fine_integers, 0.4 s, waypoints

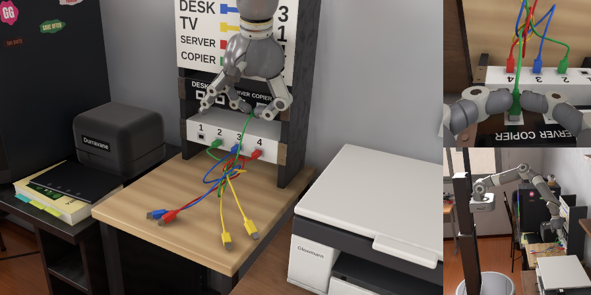R 651 -343 186, 21 12 -97, -6 99 11, 7, tips 0 -17 159, 30 98 175, 0 13 160, -30 108 171. Camera -58 -725 495, 76 49 -44, 54 -84 0
65056,-34336,18638,-766,29234,1655,657,0,-1704,15850,3034,9838,17541,0,1283,16039,-3034,10762,17057

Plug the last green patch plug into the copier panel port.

65645,-34399,18718,-1725,28626,1742,0,0,-460,15106,3034,9829,17548,0,-645,14870,-3034,10783,17061
